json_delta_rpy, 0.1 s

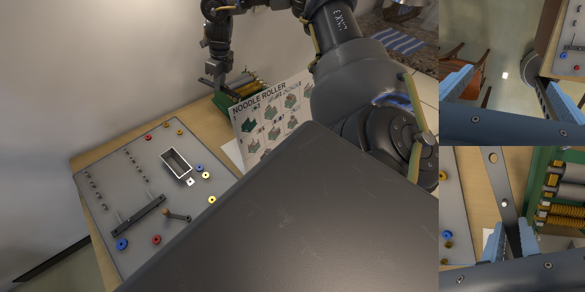R 550 -452 201, -1 0 -100, 22 -97 0, 22. L 420 400 396, 0 0 -100, -17 -98 0, 110. Base. Head -42 56. Camera 103 -48 671, 42 -37 -83, -67 -74 0

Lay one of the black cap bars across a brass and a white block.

{"right": {"position": {"x": 4.3, "y": -16.2, "z": -5.1}, "rotation": {"roll": 0.0, "pitch": -0.1, "yaw": -4.9}, "grip": 0.00}}
